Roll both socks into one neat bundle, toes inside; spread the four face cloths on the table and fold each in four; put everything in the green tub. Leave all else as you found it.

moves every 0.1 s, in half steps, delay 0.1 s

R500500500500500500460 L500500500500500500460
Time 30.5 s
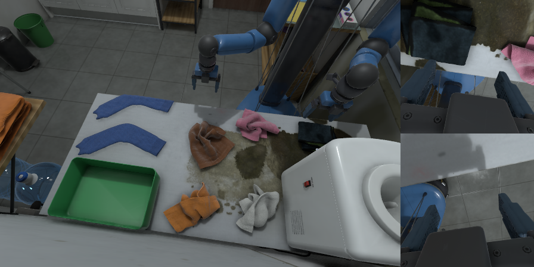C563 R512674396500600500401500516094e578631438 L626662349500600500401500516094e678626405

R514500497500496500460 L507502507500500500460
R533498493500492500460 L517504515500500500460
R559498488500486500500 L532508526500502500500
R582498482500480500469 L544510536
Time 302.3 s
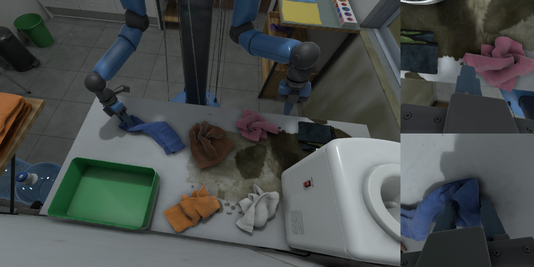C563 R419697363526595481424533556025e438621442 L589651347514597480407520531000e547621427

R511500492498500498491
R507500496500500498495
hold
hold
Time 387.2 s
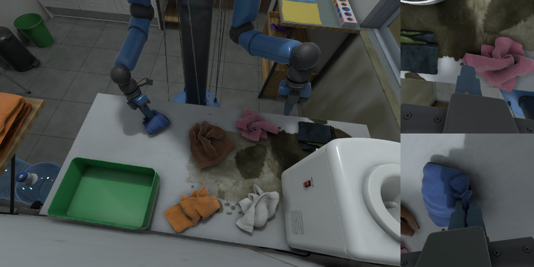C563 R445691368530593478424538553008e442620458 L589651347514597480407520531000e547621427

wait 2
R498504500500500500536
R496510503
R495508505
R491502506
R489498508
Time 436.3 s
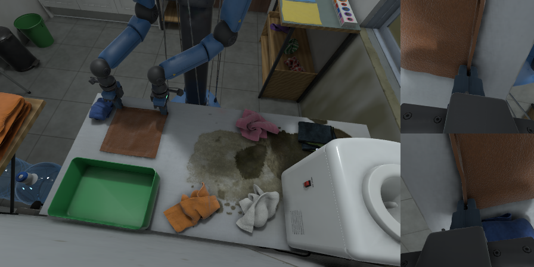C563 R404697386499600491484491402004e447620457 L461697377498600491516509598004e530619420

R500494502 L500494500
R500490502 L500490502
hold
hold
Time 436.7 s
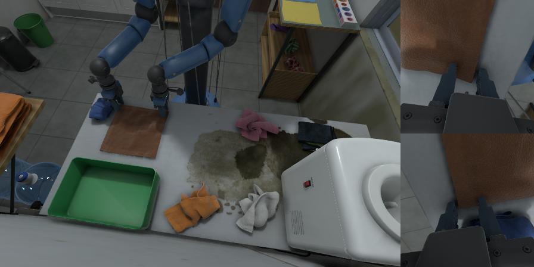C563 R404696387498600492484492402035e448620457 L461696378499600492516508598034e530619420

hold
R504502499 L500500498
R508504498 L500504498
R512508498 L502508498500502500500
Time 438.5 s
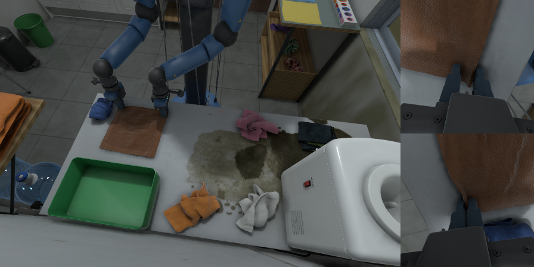C563 R406698386498600491484490402006e447620458 L462698377498600491517509598015e530619419

hold
hold
hold
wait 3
R499494496500500500500 L501492494
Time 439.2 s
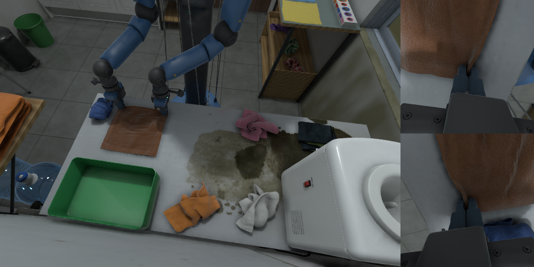C563 R406698386498600491484491402006e447620457 L461698377498600491517509598005e530619419

R498478490 L500476488
R498462482498500500500 L496460480498500500500
R497448474 L495448474496500501500
R495444464496500499500 L495446464496500499500
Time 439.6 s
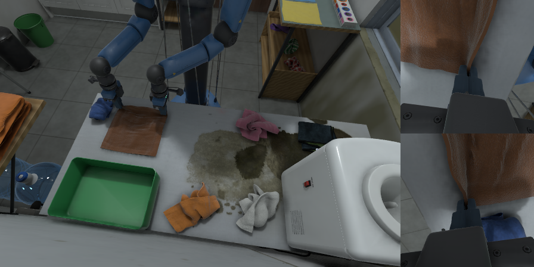C563 R405692383498599490484490402004e447620457 L461692374498600491517510598003e530619419

R491448457494500499500 L493450456494500499500
R491454453494500501500 L491454453494500501500
R490456451496500501500 L490456451494500501500
R490458449494500501500 L490458449494500501500
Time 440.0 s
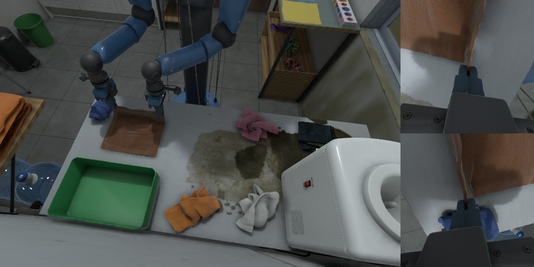C563 R404681374498599486484486402004e444621453 L459681365498599487516513598003e528619417

R490462447492500502500 L490460447492500502500
R489474443490500502500 L489472443490500500500
R490486437488500502500 L490486437488500500500
R489498435484500501500 L489500433484500503500
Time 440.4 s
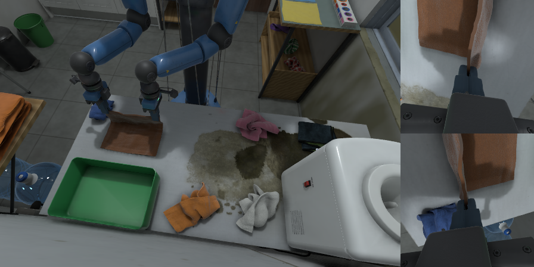C563 R401674360496598479484479403004e439621443 L457674350497598480516521596003e522616410

R489508433484500501500 L489510433484500503500
R488520437484500503500 L490518439484500503500
R488528441486500503500 L489526443486500503500
R492536449488500502500 L490538449488500502500
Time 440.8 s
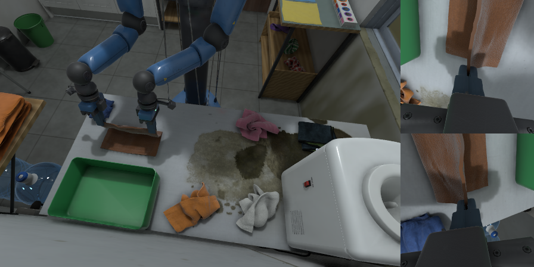C563 R399677347495595470485470406004e436621438 L454677338495595470516530594003e519614407

R493542456490500502500 L491542455490500502500
R493538467492500502500 L493538467492500502500
R495526476494500501500 L496528478494500501500
R498512490 L500514490
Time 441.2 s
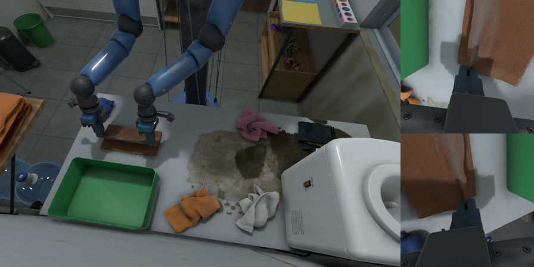C563 R397686338494593464485463408004e433620431 L452686329494593464516537592003e514611401

R500502498498502500500 L502502498
hold
hold
hold
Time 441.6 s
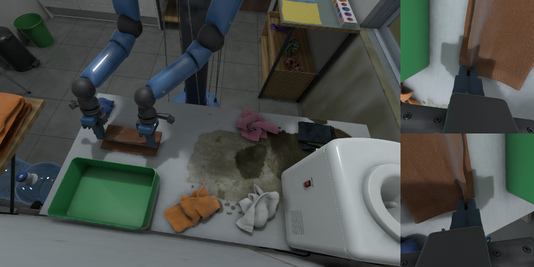C563 R397686337494593463484463409004e433620431 L452686328494593463516537592003e514610400

hold
R500506498 L500506498
R499514496 L499514494
R498520490 L500520490
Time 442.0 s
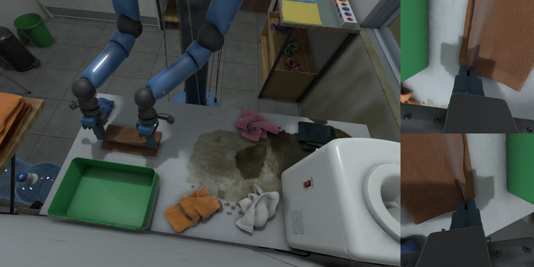C563 R397687337494593463484463409004e433620431 L452687328494593463516537592003e514610400

R498524488 L500524488
R498528488 L498528490
R498528492 L498528492
R499522494 L499524496
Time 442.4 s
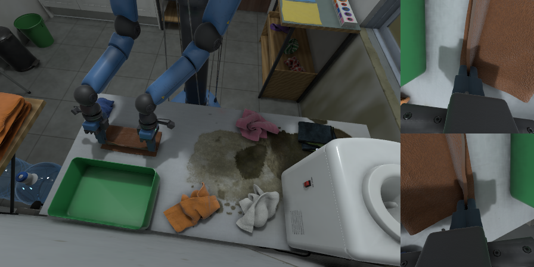C563 R396694335494593463484463409004e432619427 L452694325494593463516537592003e510607396

R502516498 L499516496
R502508500
R500502500
hold
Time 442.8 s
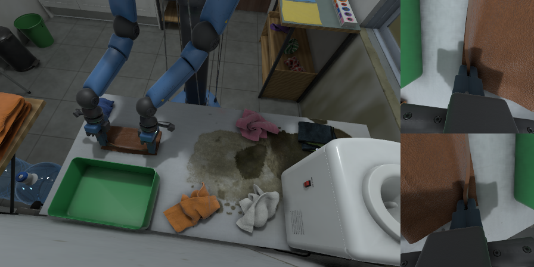C563 R396696334494593463484462409004e431619426 L452696325494593463516537591003e509605394

hold
L501500504
R500500498 L501500506
L502498508
L502498508
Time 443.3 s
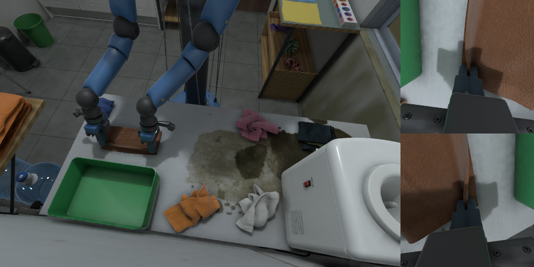C563 R396696334494593463484463409004e431619426 L452696325494593463516537591003e509606395

hold
hold
hold
R500500498500500500528 L500498498500500500529
R499498496 L499498496
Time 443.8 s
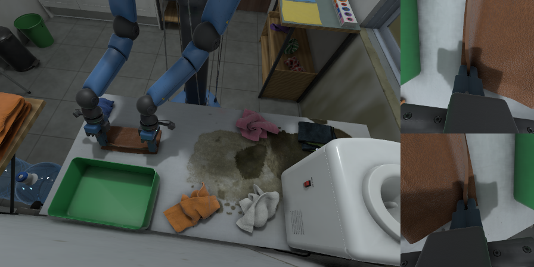C563 R396696334494593463484463409004e431619426 L452695326494593463516537591003e510607396

R499496494 L499498494
R498494492 L498494492
R498492490 L498492490
R498492490 L498490490
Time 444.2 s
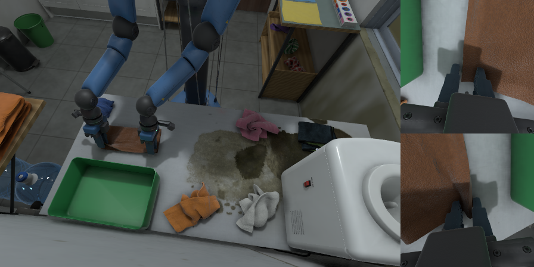C563 R396695332494593463484463409026e431618425 L452694325494593463516537591032e509606395

R500488492 L498488492
R501482494 L499482494
R500474498 L500474498
R500470500 L502470500
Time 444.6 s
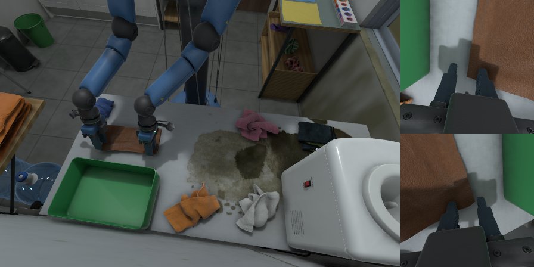C563 R396691331494593463484463409032e431618424 L452691323494593463516537591032e510606395

R500480502 L502480500
hold
hold
hold
